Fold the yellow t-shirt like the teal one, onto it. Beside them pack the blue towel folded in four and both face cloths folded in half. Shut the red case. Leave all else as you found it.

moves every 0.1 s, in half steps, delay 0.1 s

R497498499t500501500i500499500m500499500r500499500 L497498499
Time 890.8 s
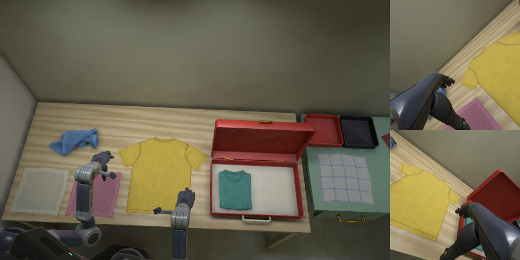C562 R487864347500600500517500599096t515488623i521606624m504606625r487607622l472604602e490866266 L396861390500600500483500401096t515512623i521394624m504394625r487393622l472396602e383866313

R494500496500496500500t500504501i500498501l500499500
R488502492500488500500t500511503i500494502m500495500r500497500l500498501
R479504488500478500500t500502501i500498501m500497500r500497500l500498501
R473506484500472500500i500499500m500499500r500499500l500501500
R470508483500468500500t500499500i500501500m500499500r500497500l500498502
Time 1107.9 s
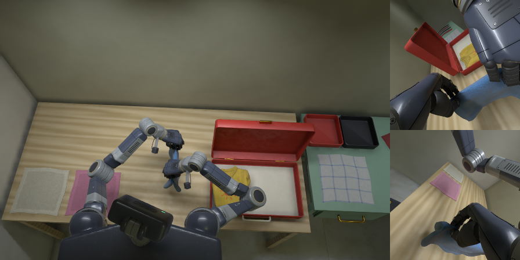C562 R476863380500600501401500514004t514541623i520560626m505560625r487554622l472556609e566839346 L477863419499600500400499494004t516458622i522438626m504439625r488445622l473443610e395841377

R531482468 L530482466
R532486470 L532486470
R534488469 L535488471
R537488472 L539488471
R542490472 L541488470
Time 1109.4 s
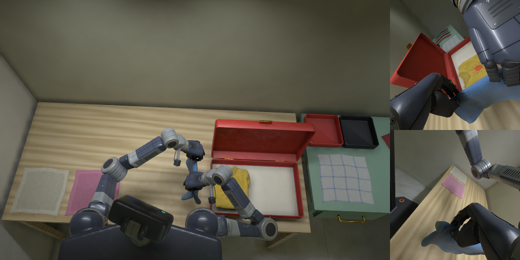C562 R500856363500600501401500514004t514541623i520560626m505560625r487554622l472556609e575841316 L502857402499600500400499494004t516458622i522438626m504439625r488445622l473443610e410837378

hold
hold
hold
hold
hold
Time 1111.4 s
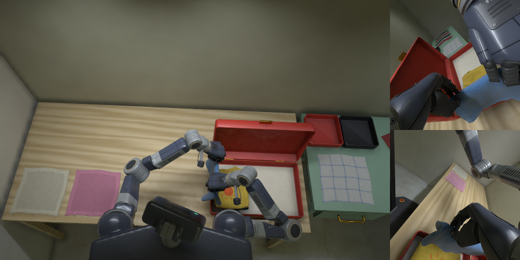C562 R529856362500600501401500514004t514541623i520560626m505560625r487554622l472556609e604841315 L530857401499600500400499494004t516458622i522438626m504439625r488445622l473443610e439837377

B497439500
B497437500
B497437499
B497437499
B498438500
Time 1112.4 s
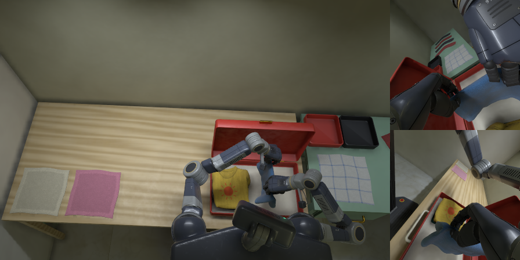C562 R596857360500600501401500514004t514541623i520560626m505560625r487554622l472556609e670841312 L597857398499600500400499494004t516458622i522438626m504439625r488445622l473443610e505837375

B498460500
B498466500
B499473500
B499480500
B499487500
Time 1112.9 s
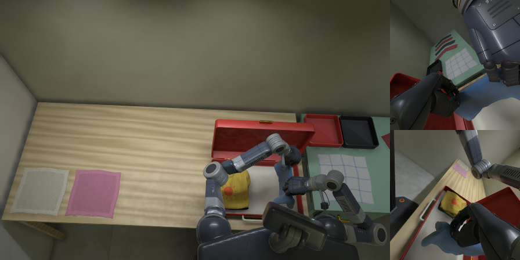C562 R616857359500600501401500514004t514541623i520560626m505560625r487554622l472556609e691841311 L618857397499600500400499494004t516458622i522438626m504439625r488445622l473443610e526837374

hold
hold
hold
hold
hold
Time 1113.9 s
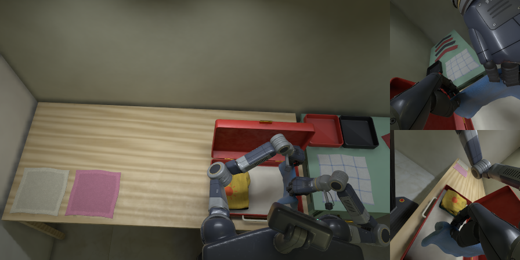C562 R620857359500600501401500514004t514541623i520560626m505560625r487554622l472556609e694841311 L621857397499600500400499494004t516458622i522438626m504439625r488445622l473443610e529837374

hold
hold
hold
hold
hold
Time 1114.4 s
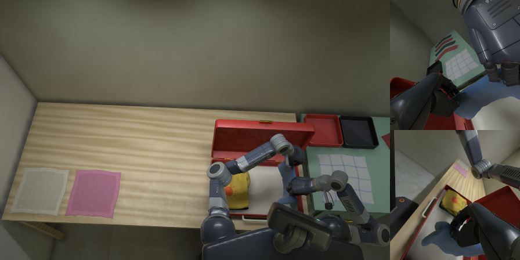C562 R619857359500600501401500514004t514541623i520560626m505560625r487554622l472556609e694841311 L621857397499600500400499494004t516458622i522438626m504439625r488445622l473443610e529837374

hold
hold
hold
hold
hold
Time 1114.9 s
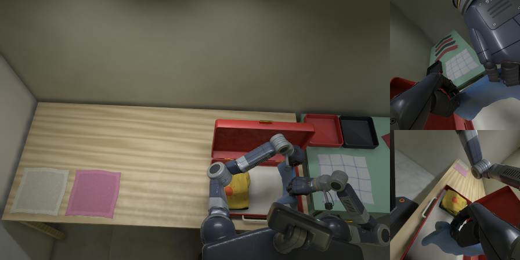C562 R619857359500600501401500514004t514541623i520560626m505560625r487554622l472556609e694841311 L621857397499600500400499494004t516458622i522438626m504439625r488445622l473443610e529837374

hold
hold
hold
hold
hold
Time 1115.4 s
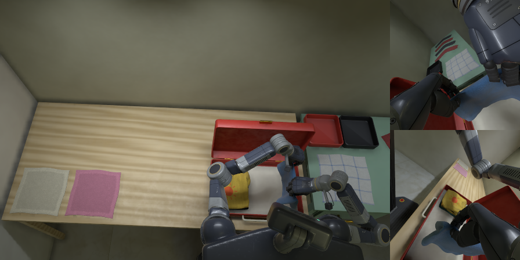C562 R619857359500600501401500514004t514541623i520560626m505560625r487554622l472556609e694841311 L621857397499600500400499494004t516458622i522438626m504439625r488445622l473443610e529837374

hold
hold
hold
hold
hold
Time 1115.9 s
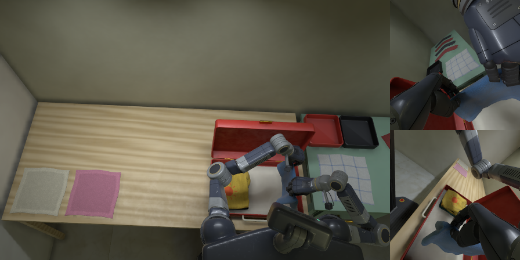C562 R619857359500600501401500514004t514541623i520560626m505560625r487554622l472556609e694841311 L621857397499600500400499494004t516458622i522438626m504439625r488445622l473443610e529837374

hold
hold
hold
hold
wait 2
R506506499 L508506498
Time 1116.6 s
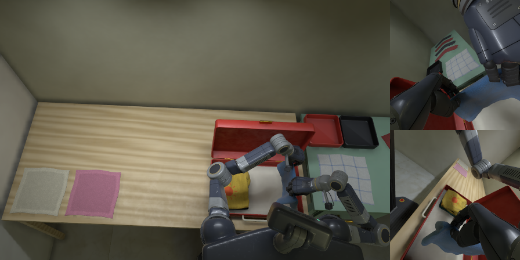C562 R619857359500600501401500514004t514541623i520560626m505560625r487554622l472556609e694841311 L621857397499600500400499494004t516458622i522438626m504439625r488445622l473443610e529837374

R517514499 L517514499
R523524498 L523524498
R526528499 L526528499
R524530500 L523530498501498497500
R519530498 L517530499
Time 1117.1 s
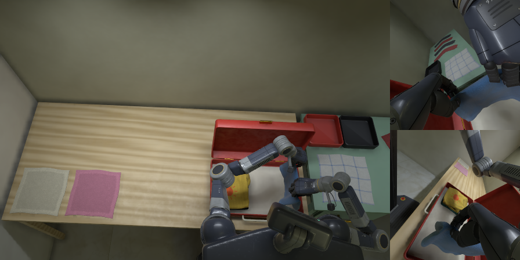C562 R624861359500600501401500514004t514541623i520560626m505560625r487554622l472556609e692845305 L626862397499600500400499494004t516458622i522438626m504439625r488445622l473443610e533838373

R514532498 L513532499
R510534498 L510532498i498519493
R507534497 L508534498
R505532497e492508482 L506534499
R501528497 L501528497
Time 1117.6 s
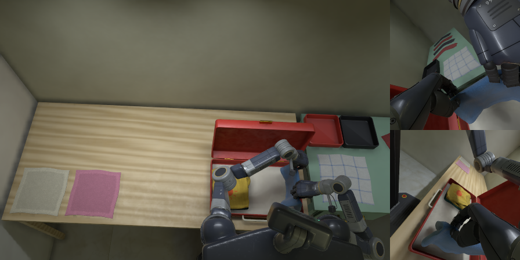C562 R629871359500600501401500514004t514541623i520560626m505560625r487554622l472556609e688851297 L630871397500600500400500493004t516458622i521438626m504439625r488445622l473443610e535842371

R499522498 L497520497m501509497
R490514498500500500500 L488516499
R481510498 L482512499
R473508499 L473508499t503475488i499520493m500509496l500501500
R467508500 L467506500r500501500
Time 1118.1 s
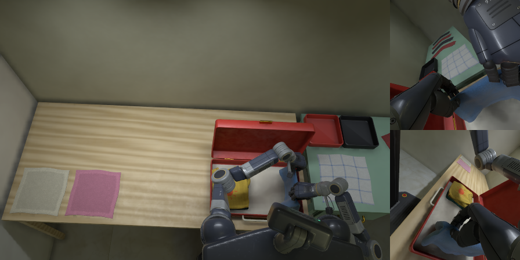C562 R627877359500600500401500514004t514541623i520560626m505560625r487554622l472556609e687853295 L629877397500600500400500493004t516458622i521438626m504440625r488445622l473443610e534845369

R462508500 L462506500e471508500
R463506497 L462506500t503474487i500520492m501510496l500501500
R466506498 L465508501r500501500
R469508499 L469510499
R469510499 L471508498
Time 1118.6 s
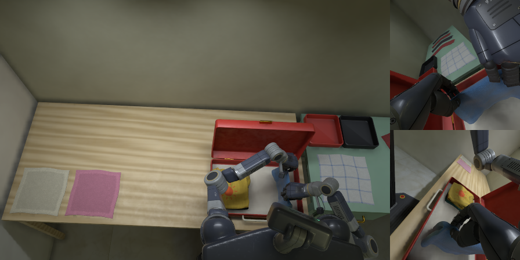C562 R619879359500600500401500514004t514541623i520560626m505560625r487554622l472556609e685855300 L620879398501600500400501493004t516458622i522439626m504440625r487446622l473444610e526849368

R471510498 L471508498
R471510498500500500500 L471510500
R471510498 L471510498
R471510500 L471510498
R473508499 L473510499
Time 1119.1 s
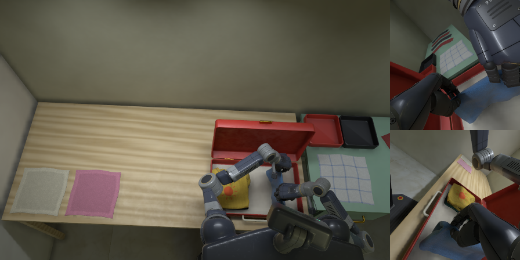C562 R611882359500600500401500514004t514541623i520560626m505560625r487554622l472556609e683858304 L612882398500600500400500493004t516458622i522439626m504440626r487446622l473445610e520852366

R475508498 L473510499
R478508499 L476508500
R482506499 L482504499
R486504498 L488504497
R492502497 L492502497
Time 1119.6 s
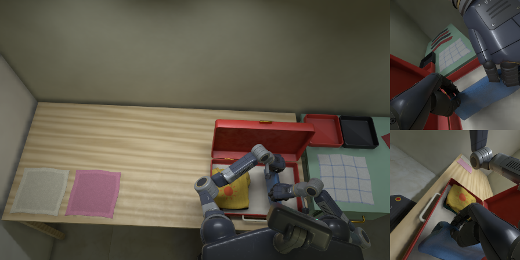C562 R605885360500600500401500514004t514541623i520560626m505560625r487554622l472556609e681860308 L606885398500600500400500493004t516458622i522439626m504440626r487446622l473445610e515855363

hold
hold
hold
R493502499 L493500499
R487506500 L487504500
R480510500 L480510500
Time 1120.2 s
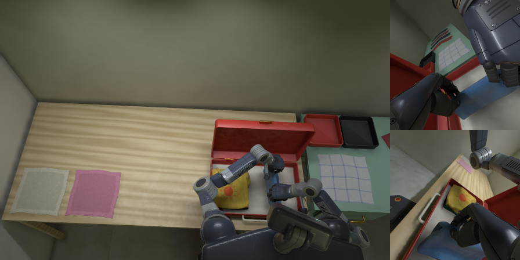C562 R603885360500600500401500514004t514541623i520560626m505560625r487554622l472556609e681861308 L605885398500600500400500493004t516458622i522439626m504440626r487446622l473445610e514856363

R476514500 L476514500
R473516499 L474514501e481504493
R475516498 L476514500
R476516500 L476516500
R476516500 L476516500499500503500
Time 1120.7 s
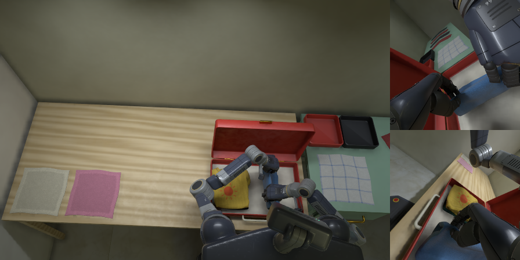C562 R598889360500600500401500514004t514541623i520560626m505560625r487554622l472556609e678863311 L599889399500600500400500493004t516458622i522439626m504440626r487446622l473445610e510858360

R478516499 L478516499
R479516499 L478518499
R477518498 L478518499
R479520499 L478518499
R479520499 L479520499
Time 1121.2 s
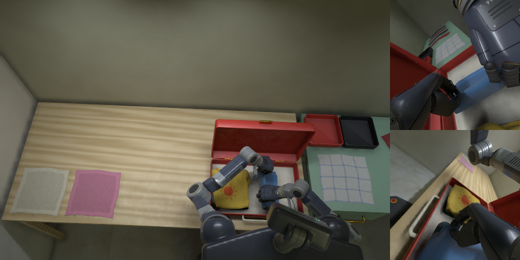C562 R592894361500600500401500514004t514541623i520560626m505560625r487554622l472556609e675865314 L593894399499600500400499493004t516458622i522439626m504440625r487446622l473445610e507861357

R479520499 L481520498
R481522498 L481522498
R484522499 L484522499
R487520500 L487520500
R488518499 L487518500i498520492
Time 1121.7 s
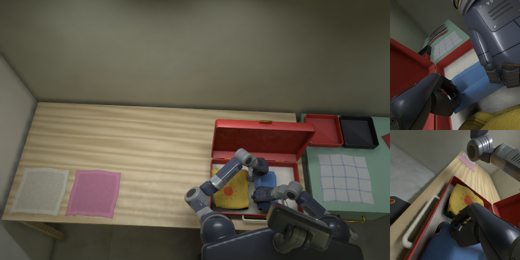C562 R587901361500600500401500514004t514541623i520560626m505560625r487554622l472556609e672868314 L588900399499600500400499493004t516458622i522439626m504440625r487446622l473445610e504864353

R492514497 L490516498
R495510498 L493512499
R497506499 Lt503474487
hold
hold
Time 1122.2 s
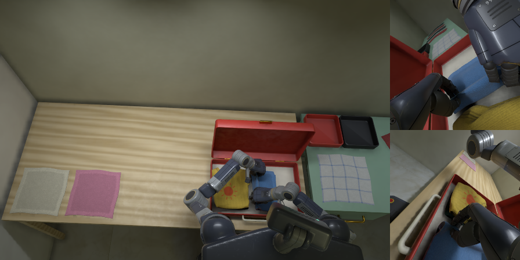C562 R585904361500600500401500514004t514541623i520560626m505560625r487554622l472556609e671869314 L586904399499600500400499493004t516458622i521439626m504440625r487446622l473445610e503865351

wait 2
Rt504524489i500483494m500492497r501500500 Lt502477489i499519493m500509496l500499500
Rt503512495i500490496m500496498r501503500l500503500 Lt501489496i499511496m500505498r500497500l500496500
Rt501497501i500499499m499500500r500506500l500507500 Lt499504500i500503498m500501499r500493500l500495500
Rt501492501i500502499m500502500r500506500l500507500 Lt499509502i500500499m501499500r500493500l500494500
Rt501491502i500501500 Lt499509502l500495500
Rt501493501r500502500 Lt499506501
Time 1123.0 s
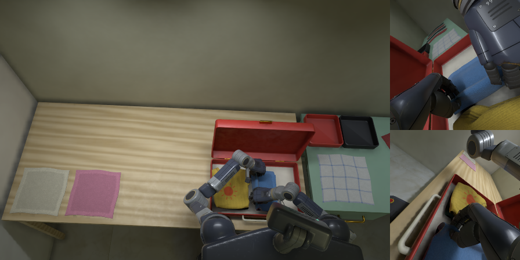C562 R585904361500600500401500514009t514536624i521561625m504561625r487560622l472562609e671869314 L586904399499600500400499493010t515464624i521439625m504439625r487440622l473439610e503865351

Rt501494500i500503500m500503500r500504500l501504500 Lt500507500i500497500m500497500r500496500l500496500
Rt500497500 Lt500503500
Rt500499500 Lt500501500i500498500
Rt500501500l500501500 Lt500499500
Rt500498500i500503500m500503500r500503500l500503500 Lt500502500i500497500m500496500r500497500l500496500
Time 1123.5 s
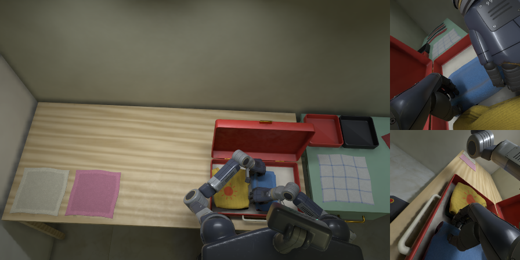C562 R585904361500600500401500514021t515528625i521564625m504564625r487565622l473567609e671869314 L586904399499600500400499493021t515472625i521436625m504436625r487435622l473434610e503865351

hold
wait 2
Rt500498500i500502500m500502500r500502500l500503500 Lt500502500i500498500m500498500r500498500l500498500
Rt500498500
Rl500502500
hold
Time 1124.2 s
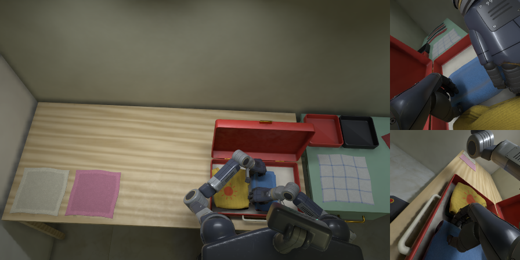C562 R585904361500600500401500514027t515526624i521568625m504568625r487569622l473571609e671869314 L586904399499600500400499493028t515475625i521432625m504431625r487431622l473429610e503865351

R499496498t500498500i500502500m500501500r500501500l500501500 L499496498t500501500i500499500m500499500r500499499l500499500
R499494498 L499494498
R499488498t500498500i500502500m500502500r500502500l500502500 L499488498t500502500i500498500m500498500r500498500l500498500
R499484498 L499484498
R498480496t500498500i500502500m500502500r500502500l500502500 L499480498t501502500i500498500m500498500r500498500l500498500
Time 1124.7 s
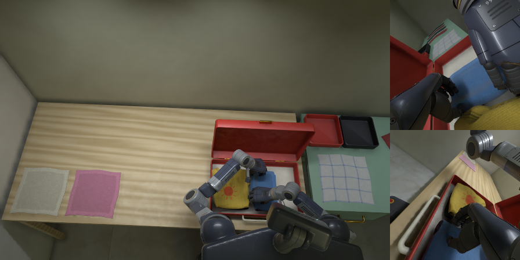C562 R585902361500600500401500514033t515523624i521571625m504571625r487571622l473573609e671868315 L586902399499600500400499493032t514477625i521429625m504429625r487429622l473427610e503865351

R499476498 L499474498
R499470498t500498500i500502500m500502500r500502500l500502500 L499468498t500502500i500498500m500498500r500498500l500498500
R499464498l500501500 L499462498m500499500
R499458498t500498500i500502500m500502500r500502500l500502500 L499458498t500503500i500498500m500498500r500498500l500498500e494484516
R499452498i500501500 L501452497t500502500e494480520
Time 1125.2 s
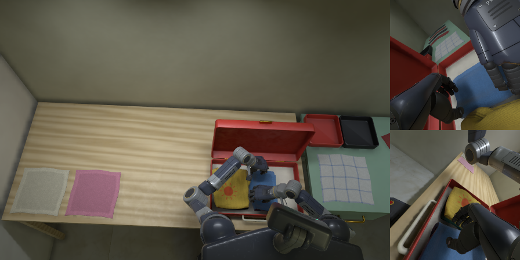C562 R585894361500600500401500514037t515521624i521573625m504573625r487574622l473576609e670868318 L586894399499600500400499493037t515479625i521427625m504427626r487427622l473424610e503863353

R499450498 L499450498e496480520
R499450498 L498448496e498480519
R499454498 L498454496
R499462498 L499460498
R499470498 L501470497
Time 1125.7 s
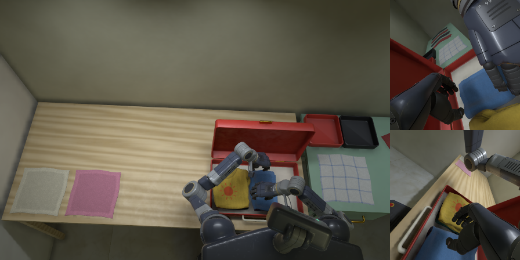C562 R585882361500600500401500514039t515520624i521574625m504574625r487575622l473577609e670866326 L586881399499600500400499493040t515481625i521426625m504425626r487425621l473423610e502858358

R499480498 L501480497
R498488496 L499488498
hold
hold
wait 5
B500501500
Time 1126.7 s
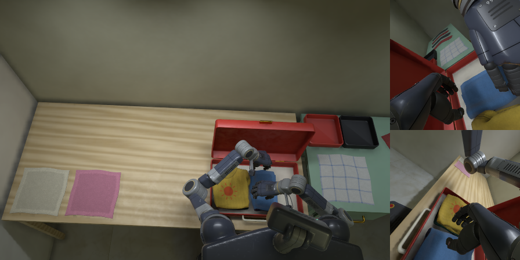C562 R585878361500600500401500514039t515520624i521574625m504574625r487575622l473577609e670865330 L586878399499600500400499493040t515481625i521426625m504425626r487425621l473423610e502856360

B500505500
B500510500
B500516500
B500522500
B499527500
